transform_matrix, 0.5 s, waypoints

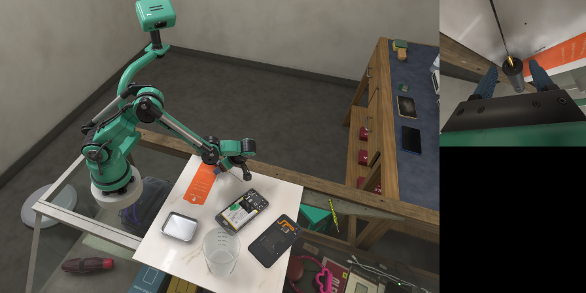R 277 181 28, -45 21 -87, -41 -91 0, 52. Camera 462 -348 728, -24 64 -74, 94 35 0
matrix: 0.789 -0.414 -0.453 0.277 -0.359 -0.910 0.208 0.181 -0.499 -0.001 -0.867 0.028; gripper: 0.052

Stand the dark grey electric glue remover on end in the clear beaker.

matrix: 0.786 -0.423 -0.451 0.277 -0.366 -0.906 0.212 0.181 -0.499 -0.001 -0.867 0.029; gripper: 0.000
